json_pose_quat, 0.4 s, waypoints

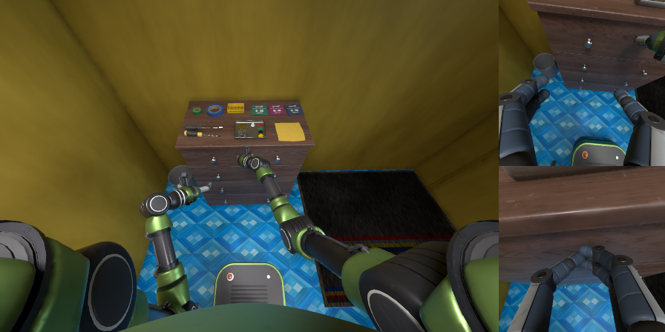R 739 23 99, 79 2 -62, 2 -100 0, 0, tips 0 -4 145, 12 5 145, -12 4 146. L 476 239 207, 72 2 -69, 3 -100 0, 97, tips 0 58 146, 12 -56 147, -12 -56 147. Base. Head 0 54. Camera 104 0 873, 58 0 -81, 0 -100 0
{"right": {"position": [0.739, 0.023, 0.099], "rotation": [0.006, -0.899, -0.010, -0.437], "gripper": 0.000, "thumb": [0.000, -0.004, 0.145], "index": [0.012, 0.005, 0.145], "middle": [-0.012, 0.004, 0.146]}, "left": {"position": [0.476, 0.239, 0.207], "rotation": [0.006, -0.920, -0.013, -0.392], "gripper": 0.097, "thumb": [0.000, 0.058, 0.146], "index": [0.012, -0.056, 0.147], "middle": [-0.012, -0.056, 0.147]}, "base": [0.000, 0.000, 0.000], "head": [-0.001, 0.948]}

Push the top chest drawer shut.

{"right": {"position": [0.740, 0.023, 0.098], "rotation": [0.006, -0.899, -0.010, -0.438], "thumb": [0.000, -0.002, 0.144], "index": [0.012, 0.004, 0.146], "middle": [-0.012, 0.002, 0.145]}, "left": {"middle": [-0.012, -0.057, 0.147]}, "head": [-0.001, 0.958]}
